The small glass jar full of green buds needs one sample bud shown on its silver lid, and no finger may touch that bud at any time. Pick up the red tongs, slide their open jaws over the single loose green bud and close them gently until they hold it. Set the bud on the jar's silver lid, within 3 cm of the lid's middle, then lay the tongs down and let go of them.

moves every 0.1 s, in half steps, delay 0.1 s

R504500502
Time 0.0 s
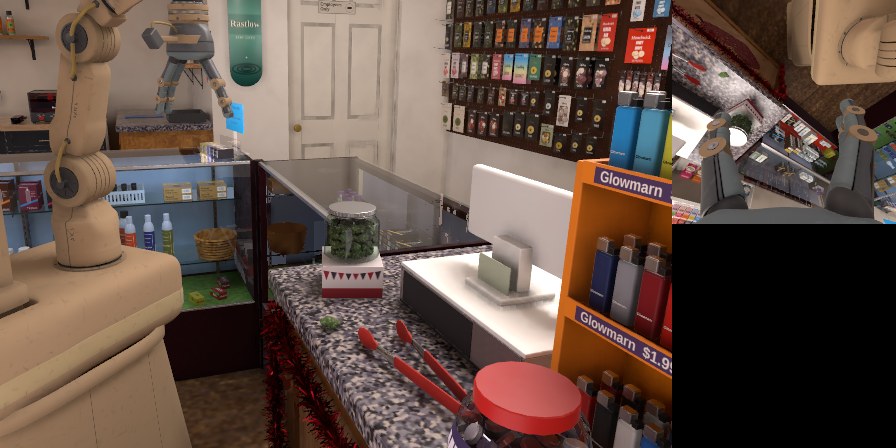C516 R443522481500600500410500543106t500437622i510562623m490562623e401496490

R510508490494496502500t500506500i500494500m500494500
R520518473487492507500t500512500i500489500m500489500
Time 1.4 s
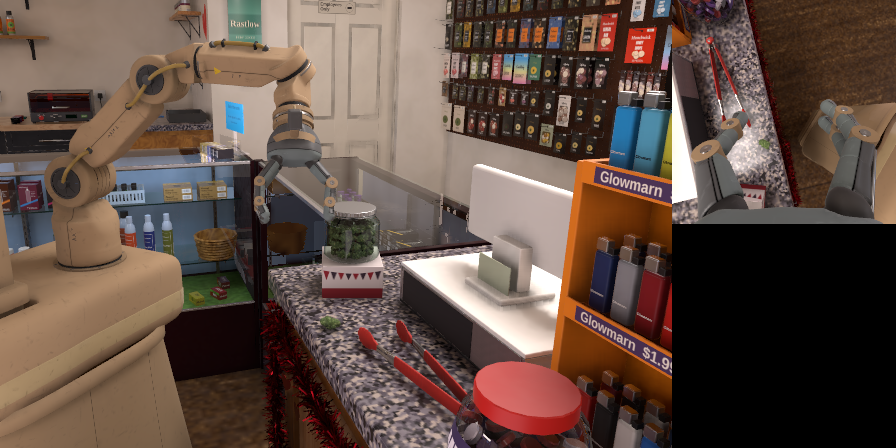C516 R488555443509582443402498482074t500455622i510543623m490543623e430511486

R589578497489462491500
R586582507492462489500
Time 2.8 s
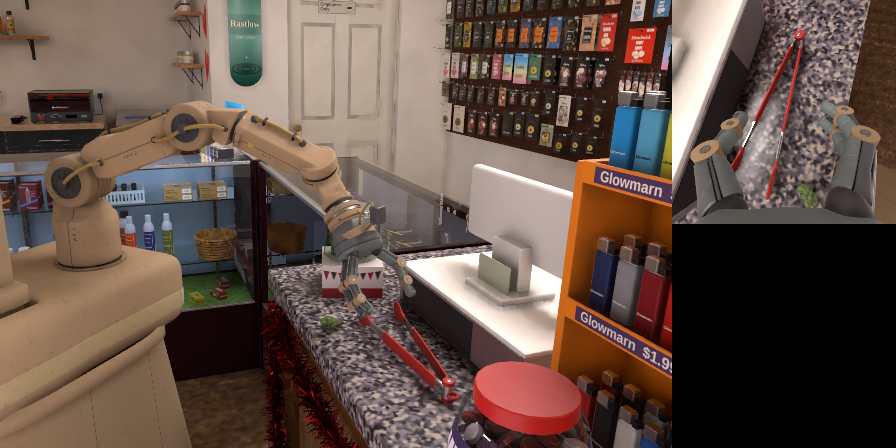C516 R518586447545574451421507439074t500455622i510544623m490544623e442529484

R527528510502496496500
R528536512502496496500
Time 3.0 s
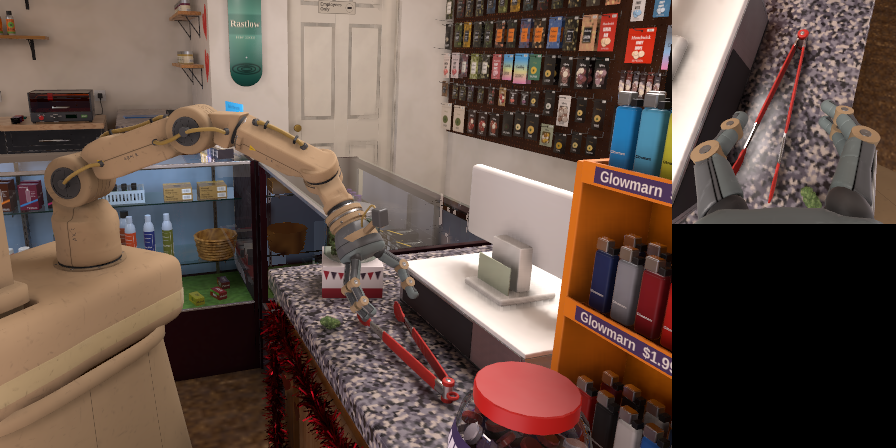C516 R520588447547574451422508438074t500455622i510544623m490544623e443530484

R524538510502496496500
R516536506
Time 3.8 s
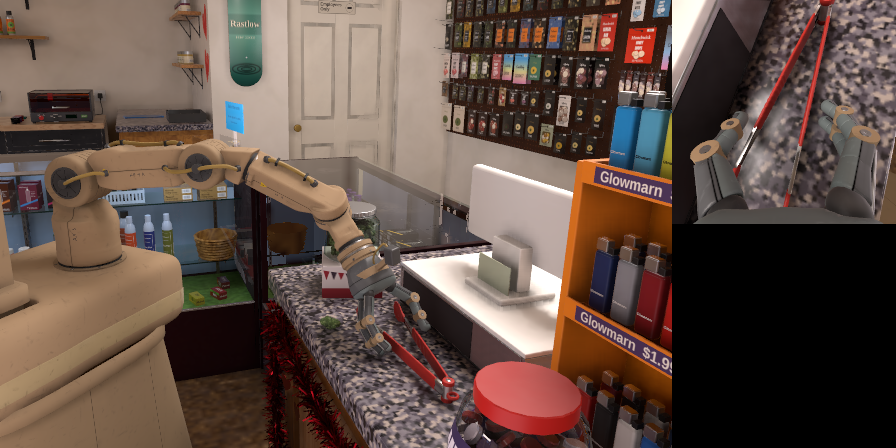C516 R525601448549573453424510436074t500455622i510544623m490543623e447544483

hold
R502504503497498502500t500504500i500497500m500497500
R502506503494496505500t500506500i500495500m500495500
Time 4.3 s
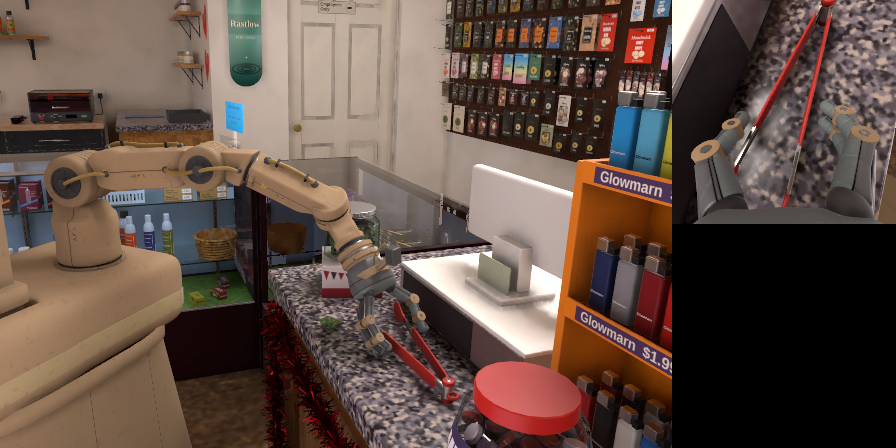C516 R525602448548573452425507435069t500458622i510541623m490542623e447545484

Ri500495500m500494500
Rt500501500i500495500
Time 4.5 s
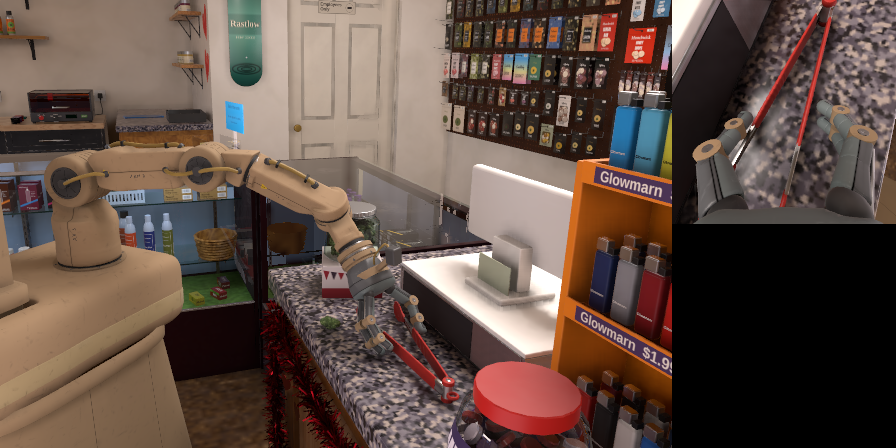C516 R525602448548573452425505434065t500461622i510539623m490541623e447545484

R502502503t500502500i500495500m500494501
Rt500503500i500495500m500494501
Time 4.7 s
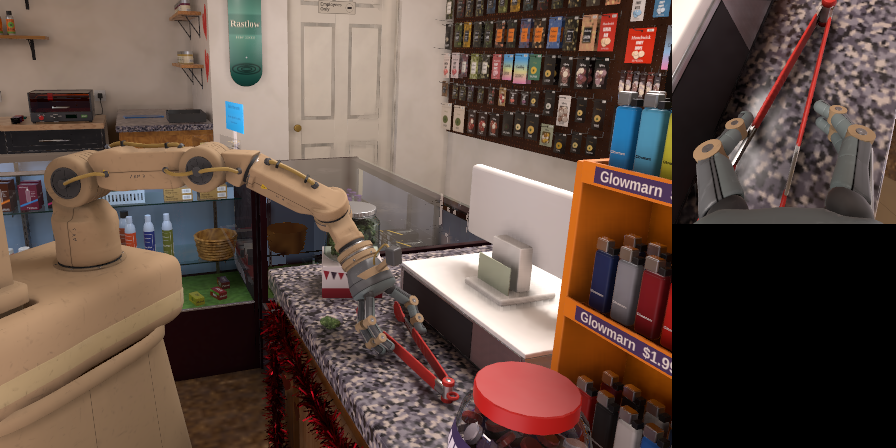C516 R525602448548573452425506434063t500461622i510536623m490540622e447545484

Rt500503500i500495500
Rt500498500i500495500m500495500
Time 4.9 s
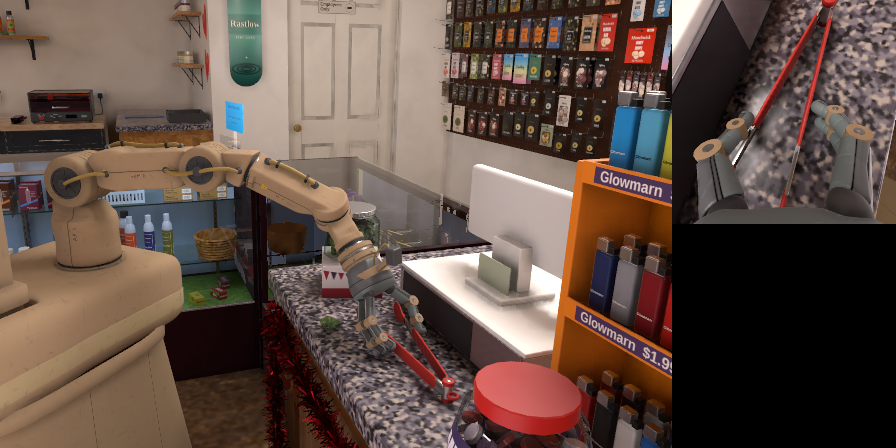C516 R525602448548573452425506434060t500462622i510533623m490539623e447545484

Ri500500499m500495500
Ri500501500m500495500
Rm500495500
Rm500495500
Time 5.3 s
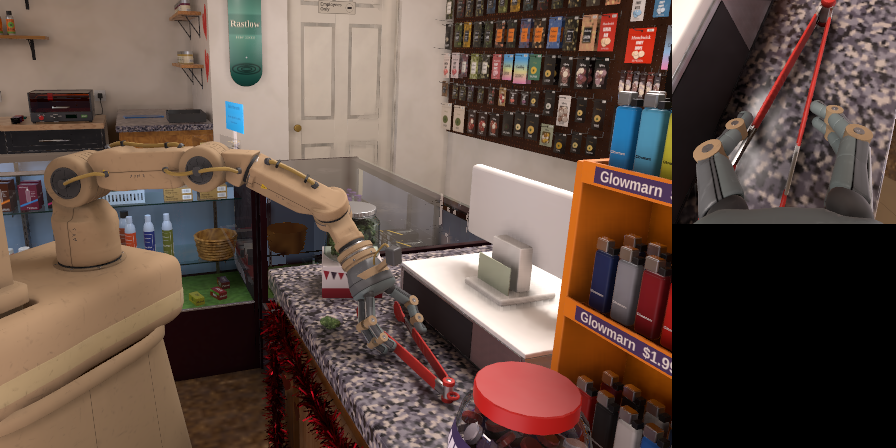C516 R525602448548573452425506434060t500460622i510533623m490536623e447545484

Rm500495500
Rm500495500
Rm500495500
Rm500495500
Rm500495500
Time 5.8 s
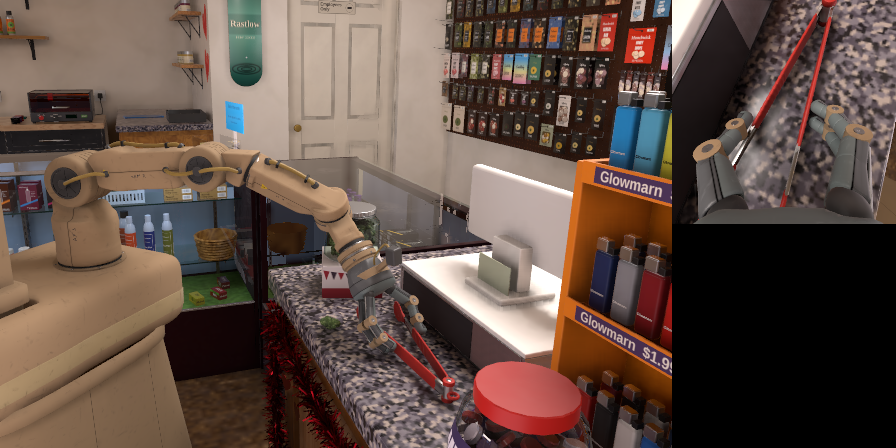C516 R525602448548573452425506434058t500460622i510533623m490532623e447545484

Rm500495500
Rm500495500
hold
Rm500495500
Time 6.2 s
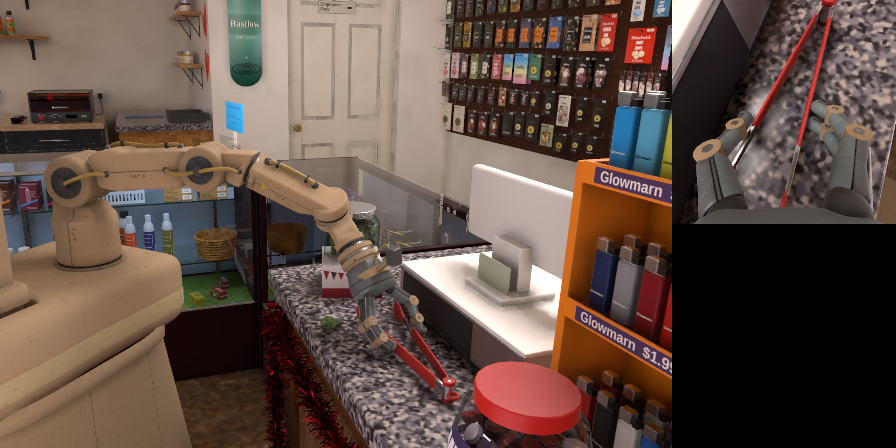C516 R525602448548573452425506434057t500460622i510533623m490529623e447545484

Rt500503500i500498500m500498500
Rt500508500i500495500m500496500
Rt500512499i500492499m500493499
Ri500492499m500492499
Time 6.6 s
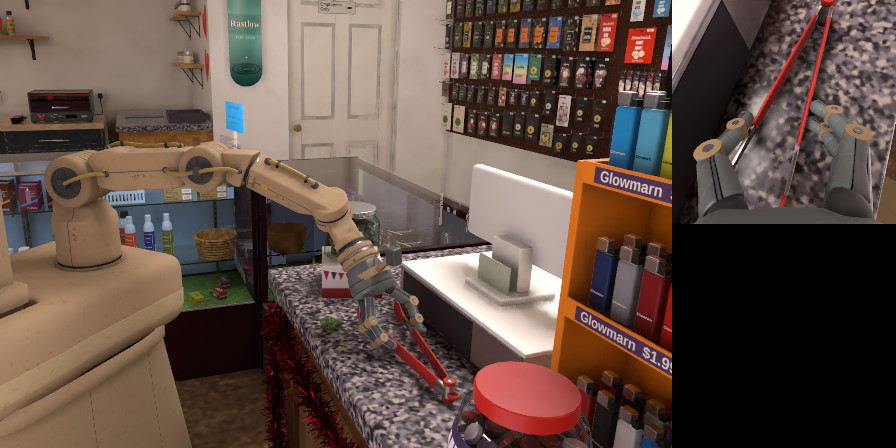C516 R525602448548573452425506434053t500463622i510532623m490528623e447545484

Rt500510499i500489498m500488498
Rt500508499i500489498m500488498
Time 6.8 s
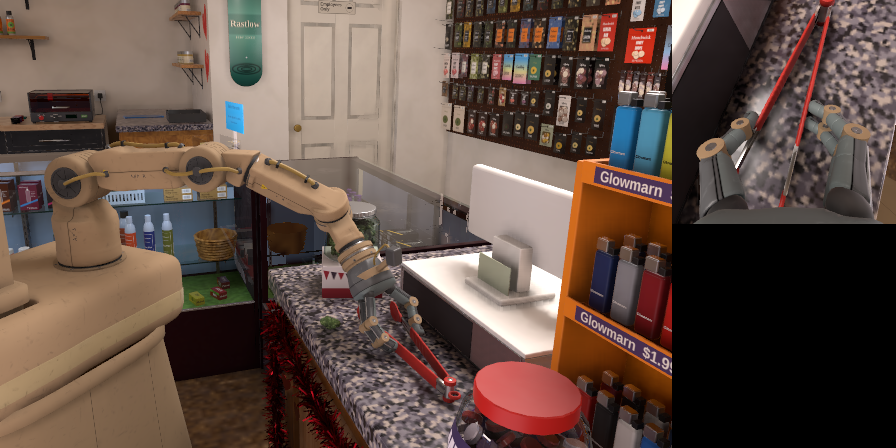C516 R525602448548573452425506434046t500468622i510529623m490526623e447545484

Rt500508499i500490498m500489498
Rt500509499i500491499m500491499
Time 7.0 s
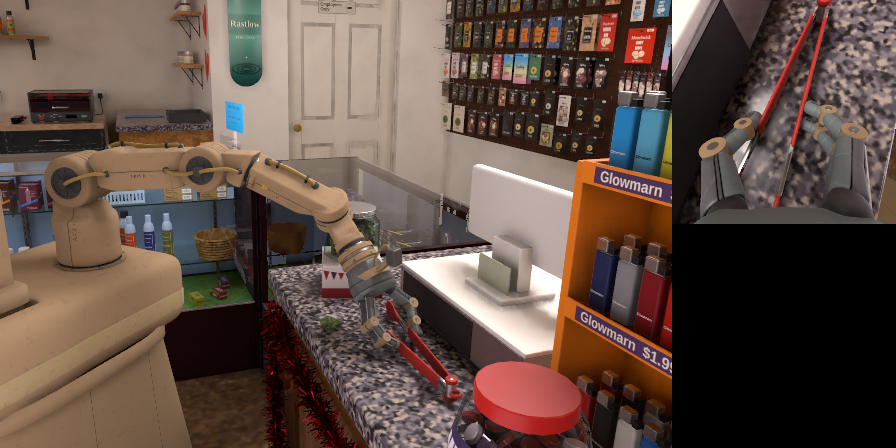C516 R525602448548573452425506434038t500471622i510525622m490521622e447545484

Rt500506500i500494500m500494500
hold
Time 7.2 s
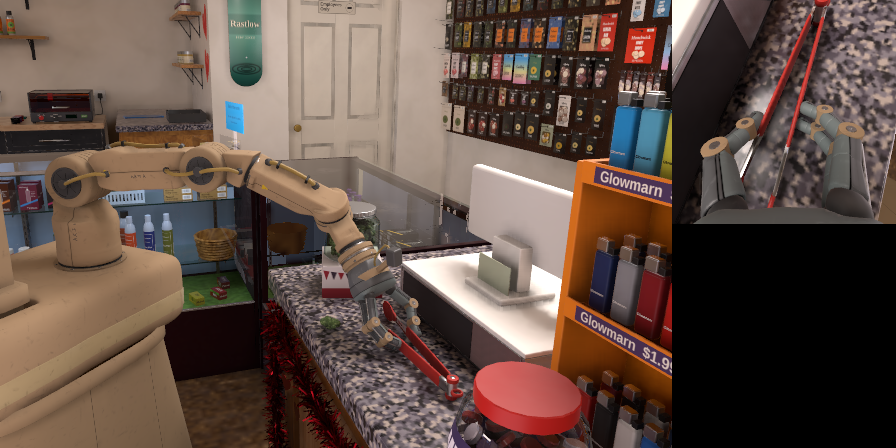C516 R525602448548573452425506434032t500473621i510521622m490517622e447545484

Rt500505499i500495499m500494499
Rt500506499i500495499
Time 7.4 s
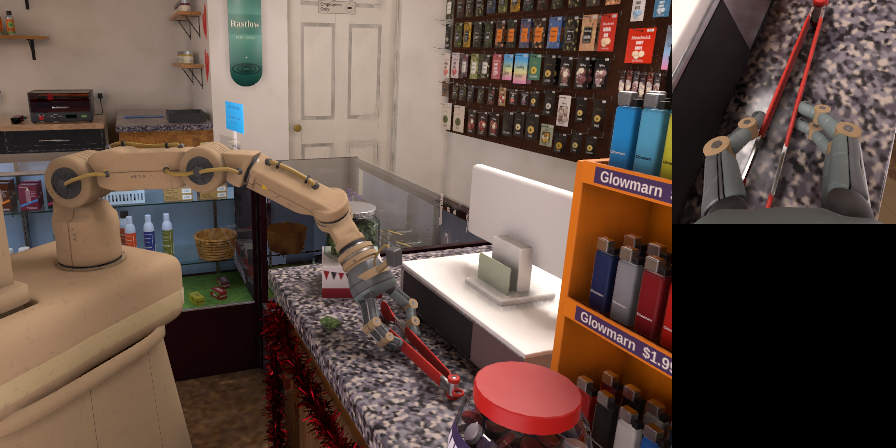C516 R525602448548573452425506434030t500474622i510520623m490516622e447545484

R501500504i500495499
Rt500506499i500495499m500495499
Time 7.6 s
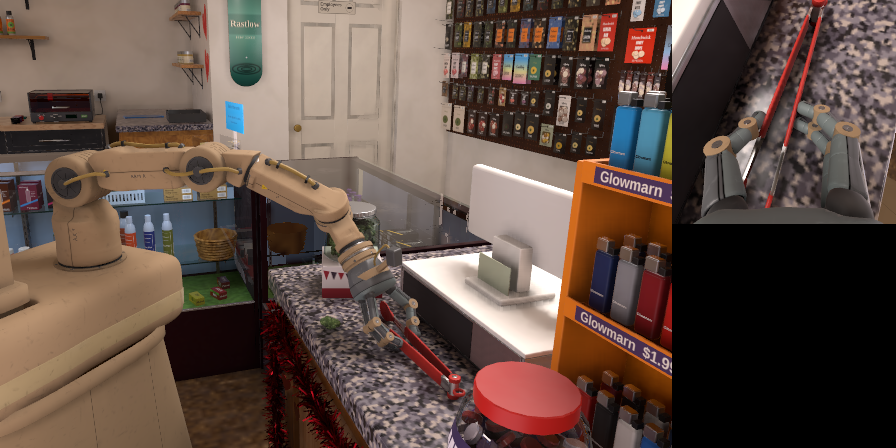C516 R525602448548573452425506434028t500475622i510519622m490515622e447545484

Rm500494499
R501498502
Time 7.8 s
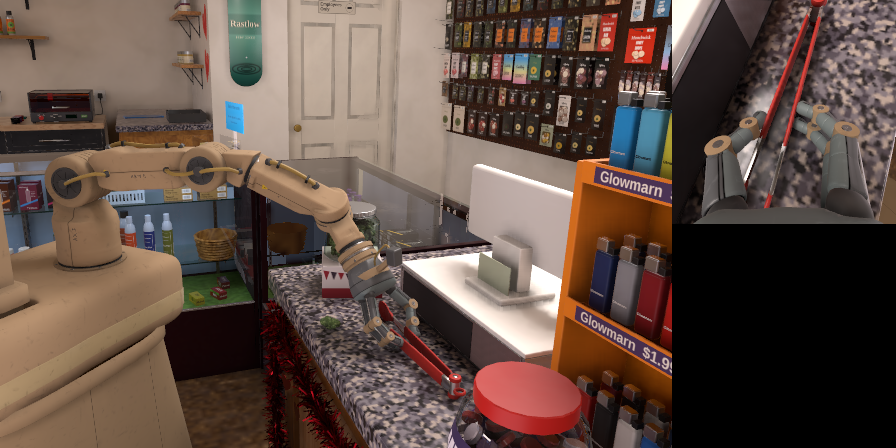C516 R525602448548573452425506434026t500476622i510518622m490514622e447545484

Rt500506499i500495500
R499498496500498500500
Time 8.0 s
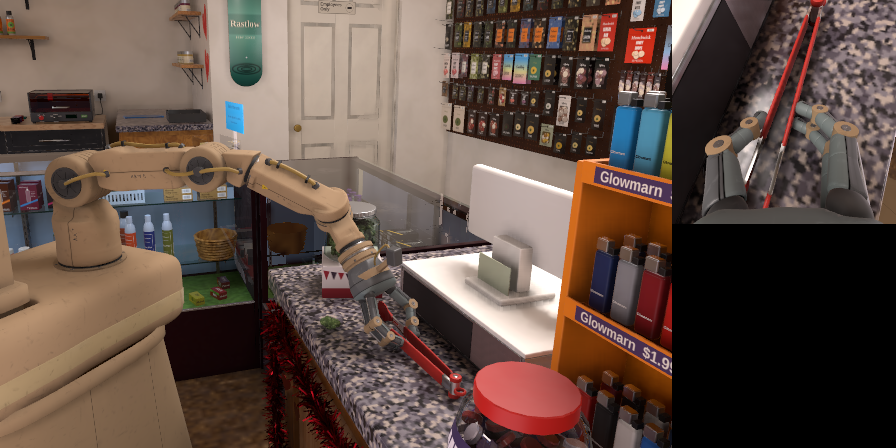C516 R525602448548573452425506434025t500477622i510518622m490514623e447546484

R498496480500494500500i500495499m500494498
R497496465500488500500
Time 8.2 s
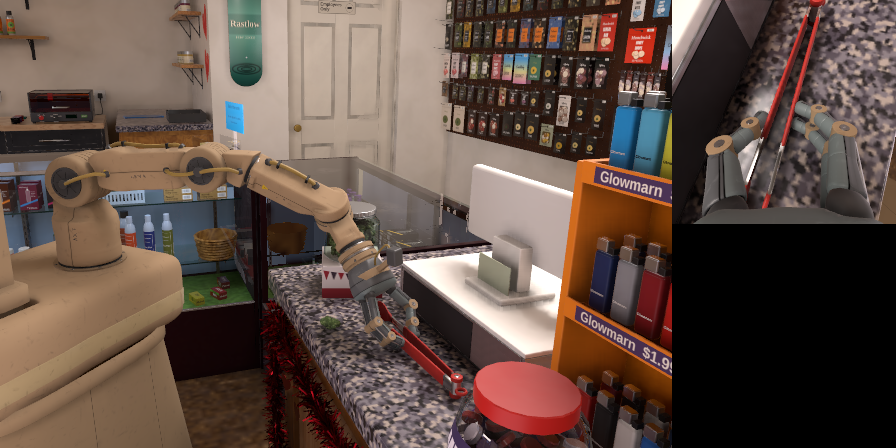C516 R525602448549573452425506434023t500478622i510517623m490513623e447545484

R497496458500486500500t500506499i500495499
R496494456500484500500
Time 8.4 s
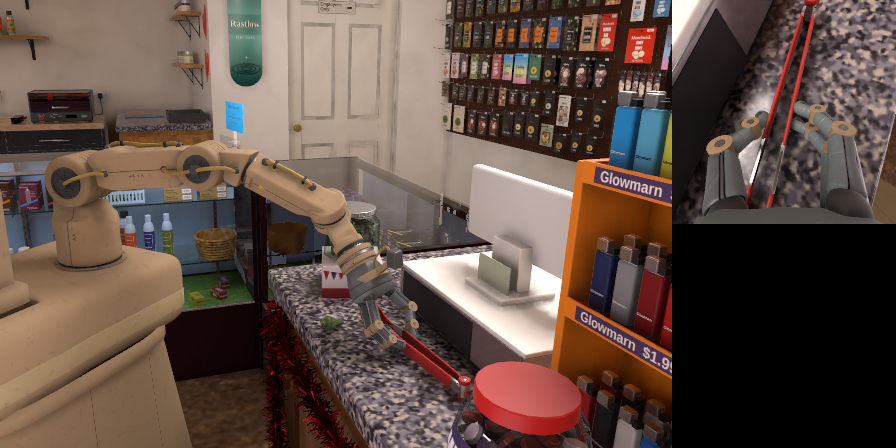C516 R525602444550573454428506430022t500478622i510516623m490512622e446544481

R495494462500480500500m500494499
R493496473500478500500t500506499i500495499
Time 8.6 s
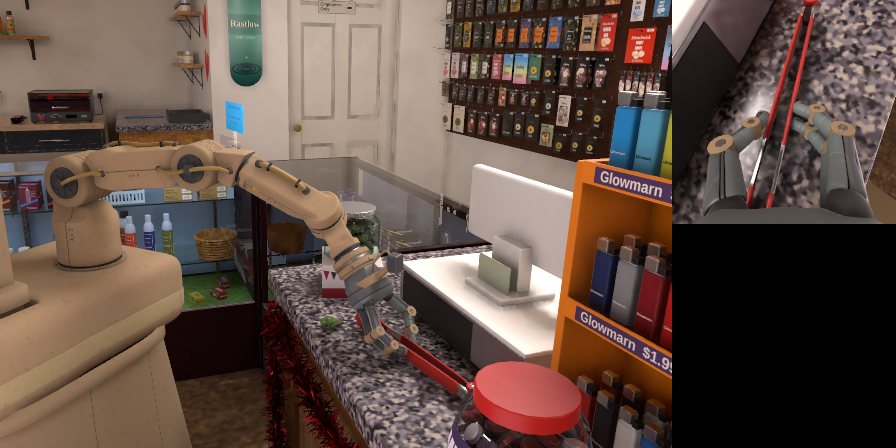C516 R524601438554573459434506425020t500479622i510515623m490512622e445543476

R491498484500478500500t500506498m500494498
R490500493499478498500t500507498i500494498m500493497
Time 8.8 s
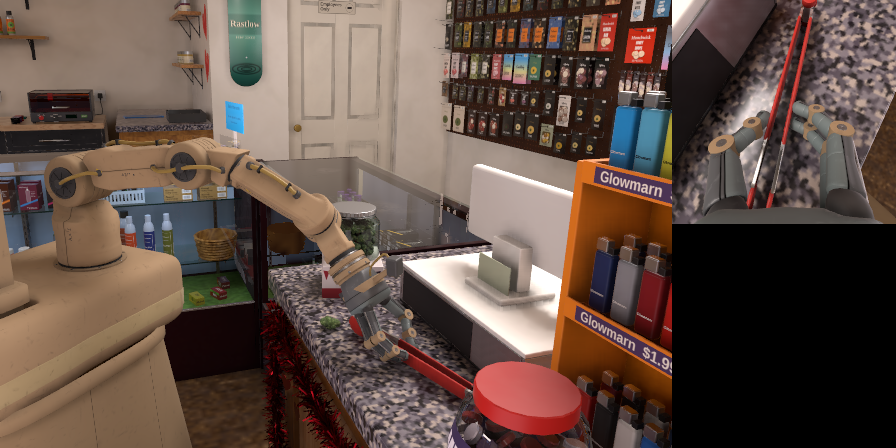C516 R524601436556574462439506421019t500480622i510515623m490511623e444542474

R488502501497482500500t500507498i500494498m500493497
R487500509498488501500t500508498i500494498
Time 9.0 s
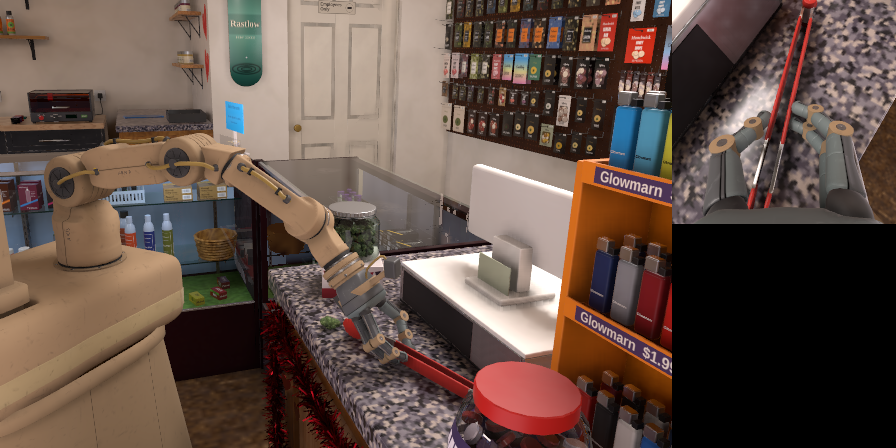C516 R523601435560573467446507416017t500481621i510514623m490510622e443540472

R488502514t500507498
R491502514t500508498i500493498m500493498
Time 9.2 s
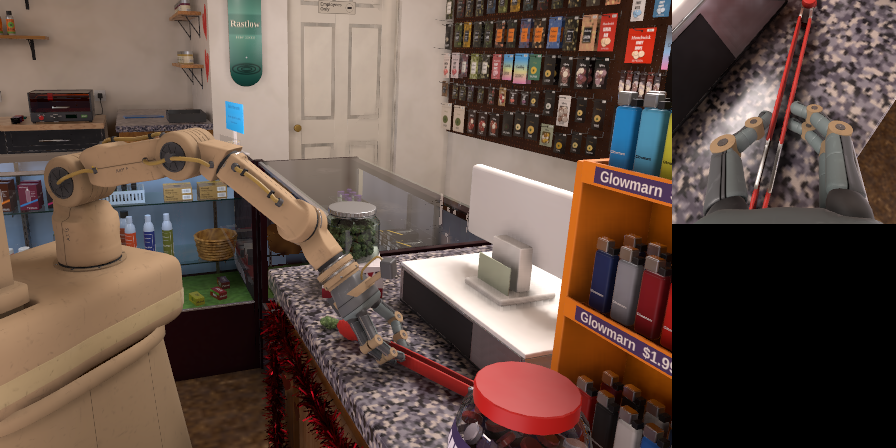C516 R521601436561573470450506414014t500482621i510513622m490509622e442537472

R495500511m500493498
Ri500493498m500493498
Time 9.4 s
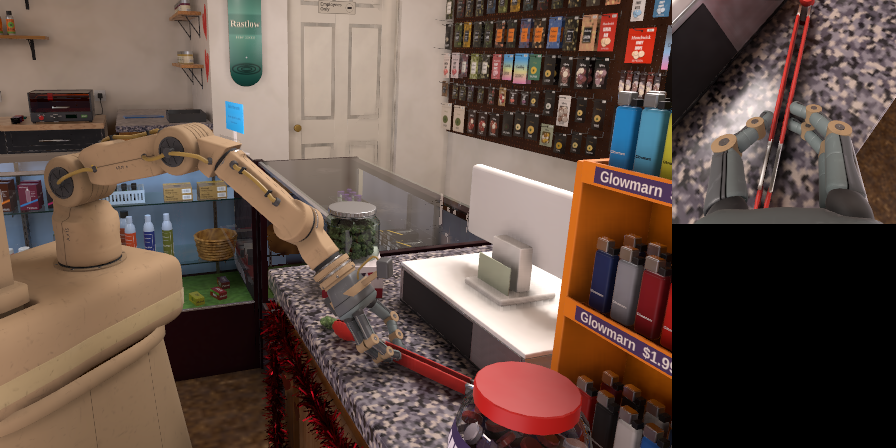C516 R520602437561573470450506413012t500484621i510512622m490508622e442536472

Rt500506498m500493498
Rt500506498i500494498
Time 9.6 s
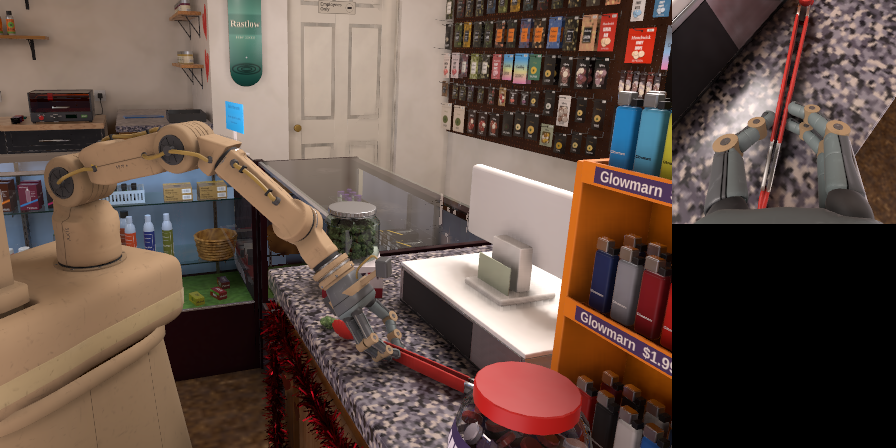C516 R520602437561573470450506413009t500485621i510510622m490506622e442536472

R500500503t500504499i500496499m500496499
Rt500501500i500499500m500499500
